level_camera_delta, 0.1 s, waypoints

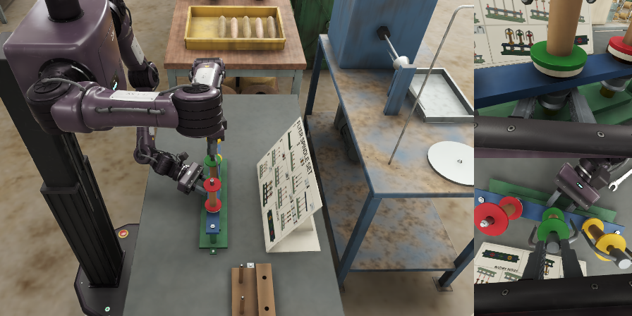R -63 855 875, 0 100 0, -35 0 94, 20. L -62 1068 877, 89 24 -38, -39 -1 -92, 38. Base. Camera 1124, 1 72 70, 100 -2 0

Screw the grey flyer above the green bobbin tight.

R500500500499500500507 L500500500500501499462 B500501500
